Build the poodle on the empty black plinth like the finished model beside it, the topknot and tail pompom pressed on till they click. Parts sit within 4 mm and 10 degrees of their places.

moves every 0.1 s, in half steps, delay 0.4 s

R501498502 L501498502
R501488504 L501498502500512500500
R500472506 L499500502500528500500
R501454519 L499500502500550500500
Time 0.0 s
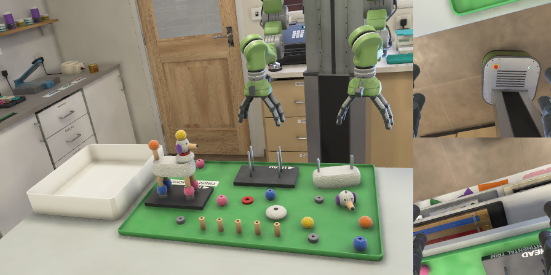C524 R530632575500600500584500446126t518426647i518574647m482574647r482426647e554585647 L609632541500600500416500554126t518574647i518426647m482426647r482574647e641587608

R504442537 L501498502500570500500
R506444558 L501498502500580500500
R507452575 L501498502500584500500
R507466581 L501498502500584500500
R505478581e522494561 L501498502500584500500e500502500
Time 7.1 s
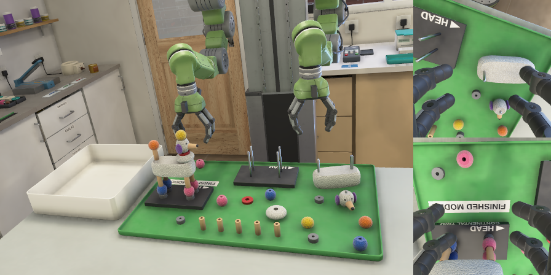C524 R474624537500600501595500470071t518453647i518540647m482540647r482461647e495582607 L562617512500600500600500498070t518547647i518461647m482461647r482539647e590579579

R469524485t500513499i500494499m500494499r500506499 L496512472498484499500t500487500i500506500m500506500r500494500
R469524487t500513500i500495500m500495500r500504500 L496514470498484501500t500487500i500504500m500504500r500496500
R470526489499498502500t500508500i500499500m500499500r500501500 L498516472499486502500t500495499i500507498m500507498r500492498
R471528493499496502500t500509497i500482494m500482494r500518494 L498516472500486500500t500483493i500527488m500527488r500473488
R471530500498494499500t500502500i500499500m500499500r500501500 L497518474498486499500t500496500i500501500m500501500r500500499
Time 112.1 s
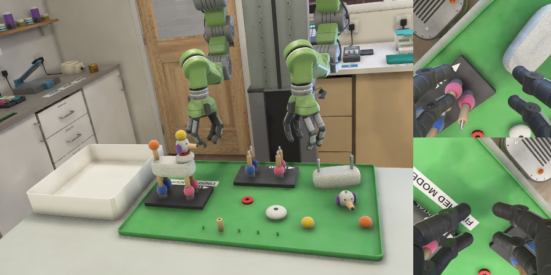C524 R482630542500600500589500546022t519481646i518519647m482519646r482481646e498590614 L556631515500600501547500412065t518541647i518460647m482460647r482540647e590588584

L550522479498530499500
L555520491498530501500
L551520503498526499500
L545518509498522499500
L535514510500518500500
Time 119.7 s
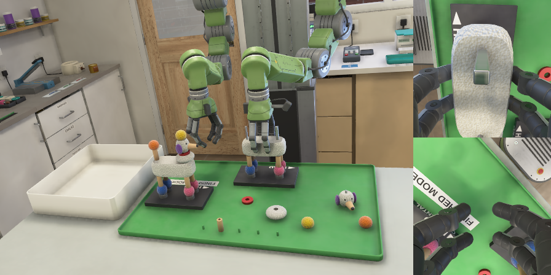C524 R482631542500600500589500546022t519481646i518519647m482519646r482481646e498590614 L526631522500600501469501405051t518533646i518466647m482466646r482533646e578587575

Lt500502500i500498500m500498500r500502500
Lt500505500i500495500m500495500r500505500
Li500496500m500497500
Li500498500
hold
R502488499t500499500i500501500m500501500r500499500 L502486501t500499500m500501500r500499500
R505468491 L501464502498502501500t500493499i500509499m500510499r500490499
R510450474 L501440498498498501500t500498500i500502500m500502500r500498500
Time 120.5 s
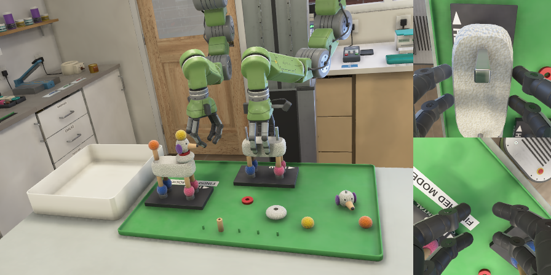C524 R482631542500600500589500546022t519481646i518519647m482519646r482481646e498590614 L526631522500600501469501405064t519539646i518460647m482460646r482539646e578588576

R515440450r500499500 L500418492499492502500t500496500i500505500m500505500r500495500
R517440428498504499500 L502418471501482502500t500500501i500500501m500499501r500501501
R518448411492512498500 L503436440501472502500i500501500
R516458403489520495500 L500472416501468502500m500499500
R514468398485524494500 L501510406501466504500e481468444
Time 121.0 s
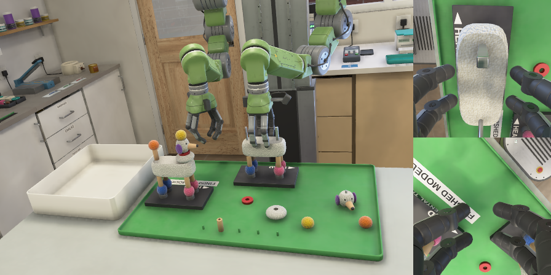C524 R483625539500600500589500546023t519480646i518520647m482520646r482481646e498586610 L526624521499600500469499405056t519536646i518464646m482465646r482535646e578584575

R512476397483528495500 L501540406499468504500
R509482398483530495500 L501556413497470503500
R507490398480530496500 L500566421496472505500
R503500397480530498500 L501572425496474505500
R501512398478532498500 L500576429497474503500
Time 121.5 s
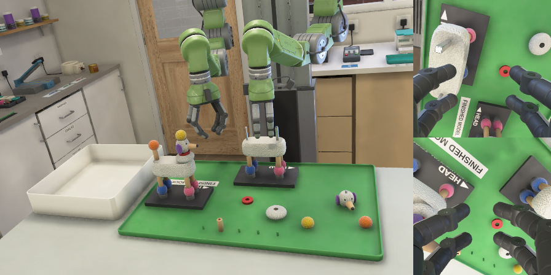C524 R487612514502600493594500535024t519480646i518520647m482520646r482480646e496580589 L526613504497600501494501400055t519536647i518465647m482464647r482536647e573572563

R498524399477534500500 L500576435497476503500
R495540405477532500500 L501572448495478503500
R494556415479532502500 L499564462495480503500
R494572429480530503500 L499554475495484503500
R494582448480524503500 L500542485495488503500
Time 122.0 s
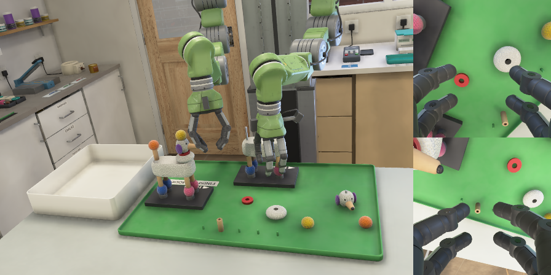C524 R489611485501597478600500507024t519480646i518520647m482520646r482480646e495582569 L526630482494600500520501402055t519536647i518465647m482464646r482536647e569574549

R498584466485520502500 L501528496498492501500
R499578481487516502500
R498566493491510502500
R498554499494506500500
R499536502496504501500
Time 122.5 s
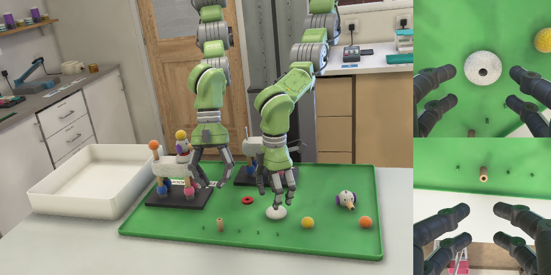C524 R487628462492593463598501479024t519480646i518520647m482520646r482480646e497581562 L526647471492600497536500407055t519536647i518465647m482464646r482536647e567576542

hold
hold
hold
hold
hold
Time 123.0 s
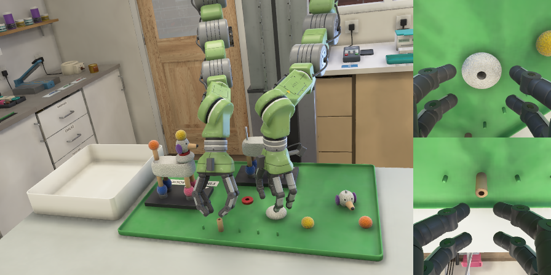C524 R487644459487590459596500470024t519480646i518520647m482520646r482480646e498582562 L526648471492600496538499407055t519536647i518465647m482464646r482536647e567576542

L501512502499498502500
L501526502
L501532502
L499530502500500500500
L501524502
L501518504
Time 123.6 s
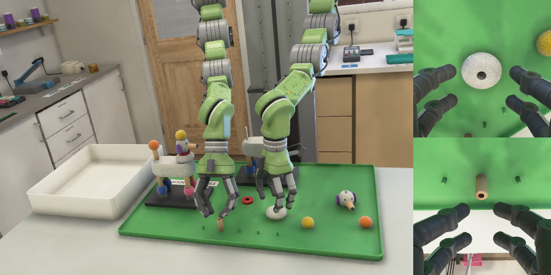C524 R487644459487590458595500470024t519480646i518520647m482520646r482480646e498583562 L526649471492600496538500408055t519536647i518465647m482464646r482536647e567576542

hold
hold
Lt500497500i500503500m500503500r500497500
L501498502t500495500i500505500m500505500r500495500
Lt500495500i500505500r500495500
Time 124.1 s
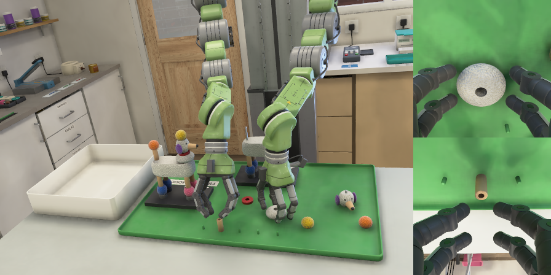C524 R487644459487590458595500470024t519480646i518520647m482520646r482480646e498583562 L526657471492600497538500408055t519536647i518465647m482464646r482536647e567577540

Lt500494500i500505500m500505500r500494500
Lt500494500i500505500m500505500r500494500
Lt500494500i500505500m500505500r500494500
Lt500499500i500501500m500501500r500498500
Lt500494498i500509498m500509498r500491498
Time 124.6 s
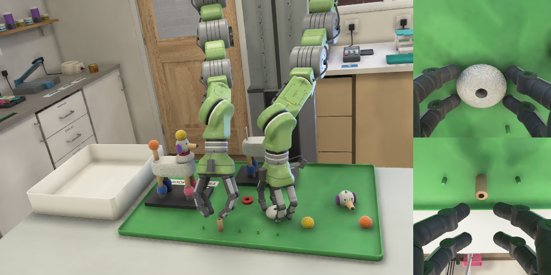C524 R487644459487590458595500470024t519480646i518520647m482520646r482480646e498583562 L526657471492600496538500408048t519532647i518468647m482468647r482532647e567577540

Lt500487496i500519494m500518495r500482494
Lt500482494i500525491m500525492r500475491
L501496502i500524492
L501482504t500484495r500477492
L502464507
L510444515t499485495
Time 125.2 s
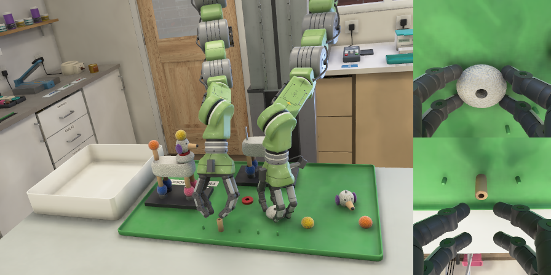C524 R487644459487590458595500470024t519480646i518520647m482520646r482480646e498583562 L526657471492600496538500408038t519526647i518472646m482472646r482527647e567577541

L519430527
R501498504 L528422540
L535418552502498499500
L539420559502496499500
L537424565502496501500
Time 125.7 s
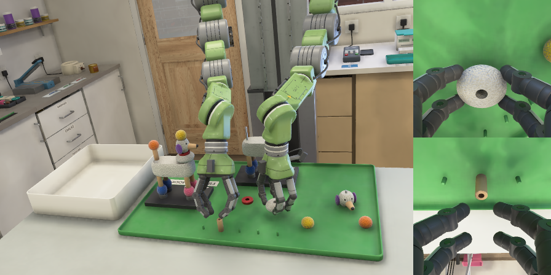C524 R487644459487590458595500470024t519480646i518520647m482520646r482480646e498583562 L527652472492600496539500408037t519525646i518473646m482473646r482526646e568578543

R499498502 L534426568502494499500
L531428572502494499500
L527432577502494499500
L522436582502492499500
L509444582502490499500e519484549
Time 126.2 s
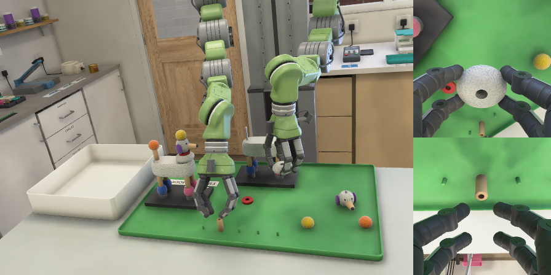C524 R487644459487590458595500470024t519480646i518520647m482520646r482480646e498583562 L536629486491599495541499409037t519526646i518473646m482473646r482526646e576578557

L500456577502490499500e513494539
L489474566504490499500e508500529
L480490553504492499500e504500520
L479504536502496499500e499508510
Re501502498 L483512522e497514503
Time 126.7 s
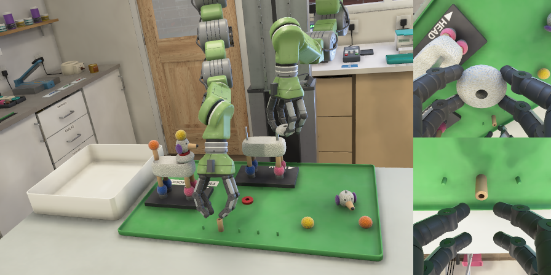C524 R487644459487590458595500470024t519480646i518520647m482520646r482480646e498582562 L542611506492599494547499412037t519526646i518473646m482473646r482526646e583574573

L490508512502498501500
hold
hold
hold
hold
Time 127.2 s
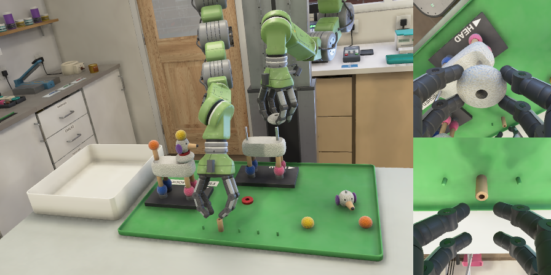C524 R487644459487590459595500470024t519480646i518520647m482520646r482480646e498583562 L537609518493600495552499415037t519526646i518473646m482473646r482526646e584576579

L501506502
L501512502
L501510502
L502508501
L501508502
L501510502
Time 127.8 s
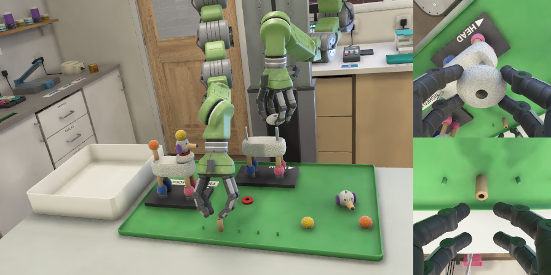C524 R487644459487590458595500470024t519480646i518520647m482520646r482480646e498583562 L537610519492600496553500415037t519526646i518473646m482473646r482526646e584576579

L499512502
L499516502
L501528502
R499500502 L501536502
R499516502 L501532502
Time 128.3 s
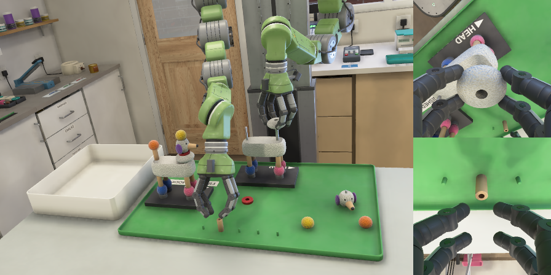C524 R487644459487590458595500470024t519480646i518520647m482520646r482480646e498583562 L537613519492600496553500415037t519526646i518473646m482473646r482526646e585578580

R499530504498502499500 L499524502
R501532504 L501518502
R501524504 L501512504
R501512502
hold
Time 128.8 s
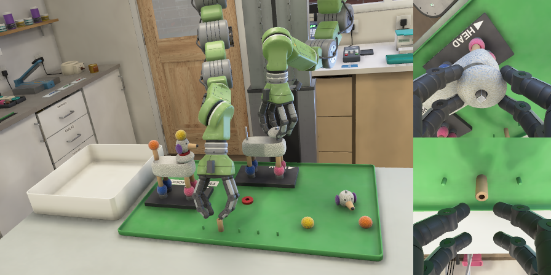C524 R487646459487590458596500470024t519480646i518520647m482520646r482480646e498583562 L537621519492600496553500415037t519526646i518473646m482473646r482526646e585582581

hold
hold
hold
hold
L499502502
hold
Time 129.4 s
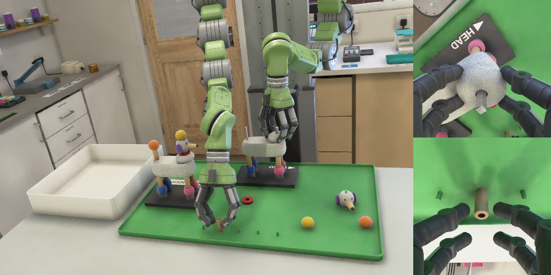C524 R487651459487590458595500469024t519480646i518520647m482520646r482480646e498583562 L537624519492600495553500415037t519526646i518473646m482473646r482526646e586584581

hold
Rt500502500i500497500m500498500r500503500 Lt500488497i500517495m500518495r500483495
Rt500504500i500495500m500496500r500505500 Lt500496499i500506499m500506499r500494499
Ri500495500 Lt500501500i500499500m500499500r500501500
Rt500504500i500495500m500496500r500505500 Lt500501500i500499500m500499500r500501500
Rt500504500i500495500m500496500r500505500 Lt500502500i500499500m500498500r500501500
Ri500495500m500496500r500505500 Lt500502500i500498500m500498500r500502500
Rt500499500i500499499m500496500r500505500 Lt500506500i500495500m500495500r500506500
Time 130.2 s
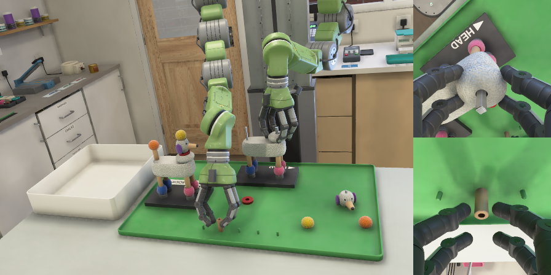C524 R487651459487590458595500470020t519482646i518518647m482519646r482482647e498583562 L537624519492600495553500415037t519526646i518473646m482472646r482527646e586584581

Ri500500499m500496500r500505500 Lt499506500i500493500m500494500r500507500
Rm500496500r500505500 Li500496500m500496500r500505500
Rm500496500r500505500 Lm500499500r500502500
Rm500496500r500504500
Rm500496500
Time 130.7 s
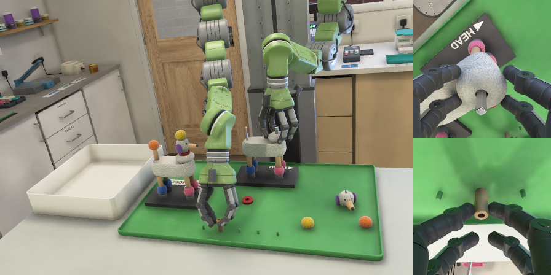C524 R487651459487590458595500470013t519485647i518514647m482513646r482489647e498583562 L537624519492600496553500415045t519530647i518469646m482469646r482530647e586584581

Rm500495500 L501498502
Rt500504499i500494498m500495498r500507497
Rt500508497i500487495m500489494r500513493
Rt500512495i500483492m500484491r500519490
R499496502i500484493 L499496502
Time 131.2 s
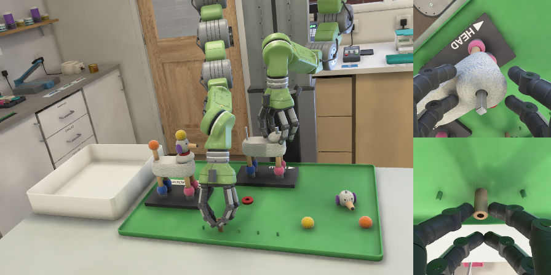C524 R487651459487590458595500470014t519484646i518514647m482508647r482494647e498583562 L537624519492600496553500415053t518534647i518465646m482465646r482535646e586584581

R499482502 L499478502
R499462504 L501456502t500497500i500503500m500502500r500497500
R502438509 L506436493t500495500i500505500m500505500r500495500
R506418516 L514432479500502500500
R514408529 L529460452500510500500i500504500m500504500r500496500
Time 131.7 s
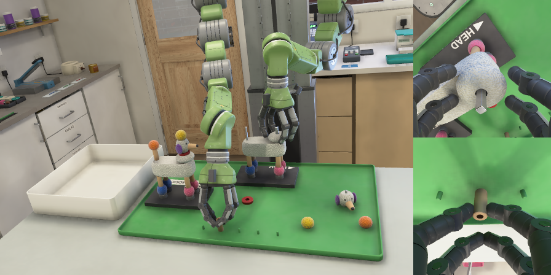C524 R487651459487590458595500469010t519486646i518511646m482507646r482496646e498583562 L537623519492600496553500415053t518534647i518465646m482465646r482535646e586584581

R520406546 L541494426500520500500t500493498i500510498m500510498r500490498
R526414560e504508516 L546518414501524498500t501500500i500501500m500501500r500499500e493496446
R531424572 L549526412499526498500t500501500e496502443
R536434584 L549530412498526499500t500503501r500504501e497514439
R538442590 L546532414498524499500e499516433
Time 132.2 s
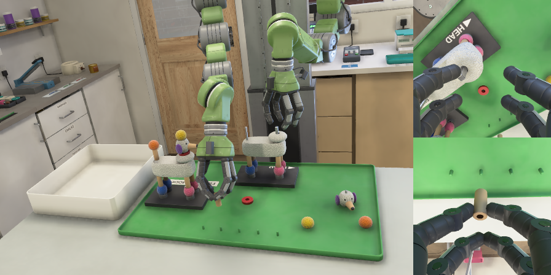C524 R489631464487589457595500470010t519486646i518511646m482507646r482496646e499586566 L542611511492600496548501412043t518530647i518470646m482470646r482530646e584576576

R537448592 L544532415496524499500e501512432
R539454595 L544534415496524499500e503508434
R540462597 L543536417496524499500
R542468598504502499500 L543538417496524499500
R539474593 L541544416496522499500
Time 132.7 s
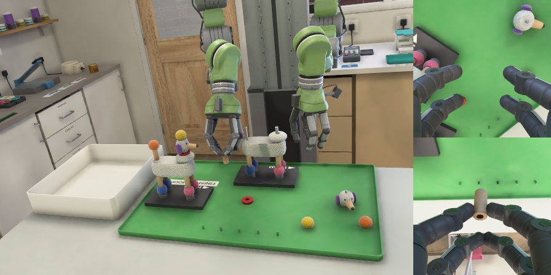C524 R497612484487589457595500470010t519486646i518511646m482507646r482496646e502592579 L555618487492600499527501404042t518529646i518471646m482471646r482529647e583577560

R537478588 L540548420496522499500
R532488576 L536552429496522499500
R526496562 L528556440496520499500
R518506545 L521558456496518499500
R510512530 L512554472496514501500
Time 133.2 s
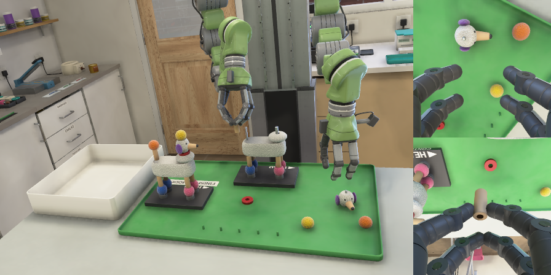C524 R508603510487590458595499469010t519486646i518511646m482507646r482496646e505595594 L567629464493600501505501400043t518529647i518471646m482471646r482529647e585577541

R504508516 L506548485496508499500
R500502506 L504536495496506499500
L500520500
R499500504
hold
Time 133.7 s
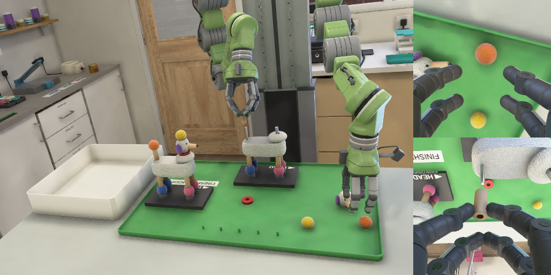C524 R513603522487590458595500469010t519486646i518511646m482507646r482496646e505596606 L573644451493600502489501401043t518529647i518471646m482471646r482529647e587571527

hold
hold
hold
L499498504
hold
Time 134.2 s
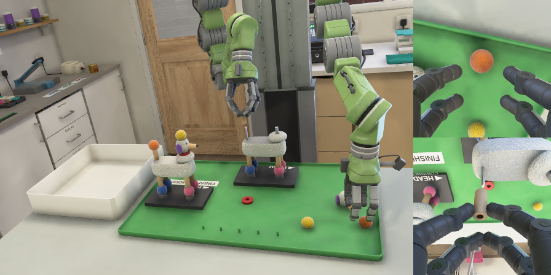C524 R513604523487590459595500469010t519486646i518511646m482507646r482496646e505596606 L574648450493600501487500401043t518529647i518471646m482471646r482529647e587571525

L499496504
L499496504
hold
Ri500486495r500516492
R501500502
R505502504
R505504504
R503504505
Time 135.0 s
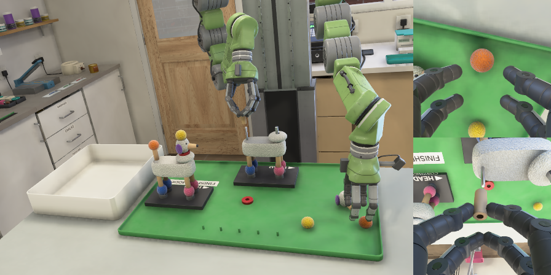C524 R513604523487590459595500469010t519486646i518511646m482507646r482496646e505596606 L573648450493600501487500401043t518529647i518471646m482471646r482529647e587571526

R501504504
R499506502i500485493
R499508502
R499510504
R499510504
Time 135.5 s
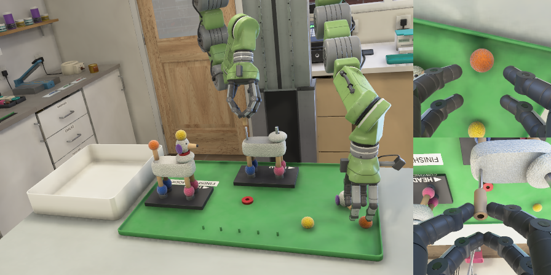C524 R514605523486590459595500469010t519486646i518512646m482507646r482496646e505597606 L573648450493600501487500401043t518529647i518471646m482471646r482529647e587571526

R499512502
R501522502
R501534502
R501536502 L499508504
R499528504 L499526504
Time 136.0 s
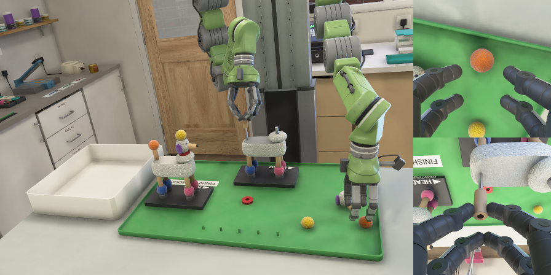C524 R514607523487590459595500469009t519486646i518511646m482507646r482496646e505598608 L573648450493600501487500401043t518529647i518471646m482471646r482529647e587571526

R499520504 L499534504502498499500
R499514502 L499530502
R499508502 L499518502
R499504504
L501498504
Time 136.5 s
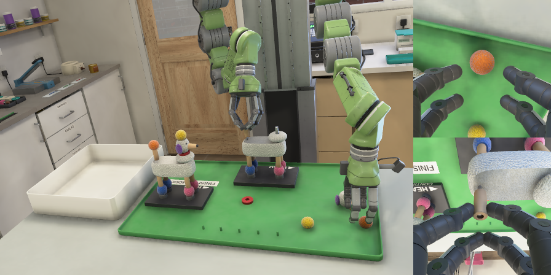C524 R514615523486590459595500469009t519486646i518511646m482507646r482496646e504601611 L573650450493600501487500401043t518529647i518471646m482471646r482529647e587571525

hold
hold
hold
Rt500508497i500489495m500488495r500513494 Lt500497500i500502500m500502500r500497500
Rt500503499i500496498m500496498r500504498 Lt500495500i500505500m500504500r500495500
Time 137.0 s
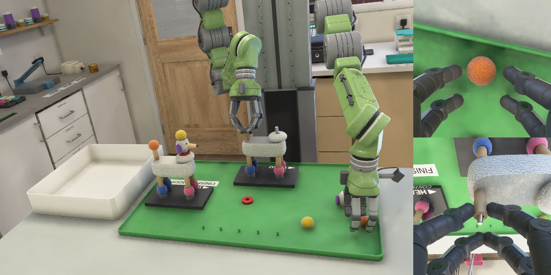C524 R514618523487590459595500469009t519486646i518511646m482507646r482496646e504602612 L573656450494600502488501401043t518529647i518471646m482471646r482529647e586568522

Rt500499500i500501500m500501500r500499500 Lt500495500m500504500
Rt500499500i500501500m500501500r500499500 Lt500495500i500505500m500504500r500495500
Rt500498500i500501500m500502500r500498500 Lt500495500i500504500m500504500r500495500
Rt500498500i500502500m500502500r500498500 Lt500495500i500504500m500504500r500495500
Rt500495500i500505500m500506500r500494500 Lt500495500i500504500m500504500r500495500
Rt500495500m500509500r500488500 Lt500501500i500499500m500504500r500495500
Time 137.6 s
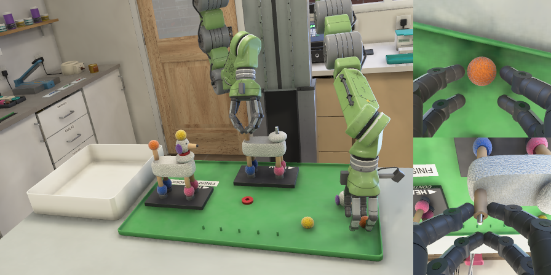C524 R514618523487590459595500469012t519485646i518513646m482508646r482495647e504602612 L573656450494600502488501401035t518525647i518474646m482474646r482525647e586568522

Rt500497500 Lt500501500m500504500r500495500
Rt500501500 Lm500504500r500495500
Lm500504500r500495500
Rm500501500 Lm500504500r500495500
Rt500501501m500501500 Lm500504500r500495500
